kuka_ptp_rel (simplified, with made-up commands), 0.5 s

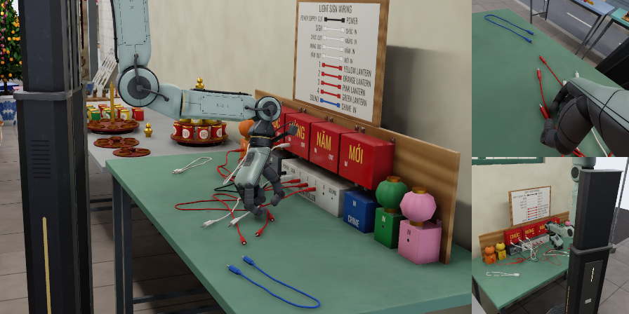R joints -13 -4 88 -17 -95 163, 429 -2 22, 42 2 -91, -74 -57 -35, 9, tips 22 36 129, 24 76 130, 8 53 89, -13 48 80. Torso joints 834. Base. Camera 313 -1598 546, 1 97 -23, 100 -1 2

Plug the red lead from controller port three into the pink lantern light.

PTP_REL {A1 -4.16, A2 10.05, A3 -17.46, A4 -7.05, A5 -9.20, A6 -1.35}
